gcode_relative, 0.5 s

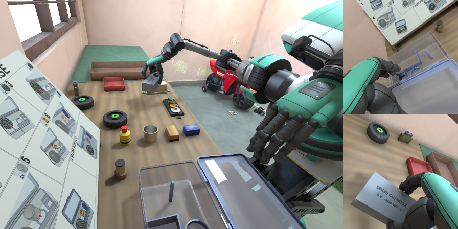R 469 -541 124, 1 0 -100, 81 -59 1, 53, tips 15 11 125, 24 79 125, 7 79 125, -10 42 56, -22 42 51. L 422 115 237, -1 0 -100, -100 0 1, 96, tips 15 12 123, 21 -106 124, 4 -106 125, -13 -107 122, -28 -104 102. Base. Camera 737 279 452, -37 -77 -52, -92 39 8

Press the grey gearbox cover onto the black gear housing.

T1 G91 G1 X-44.5 Y29.6 Z-5.7 A-0.1 B0.0 C19.8 S38.4
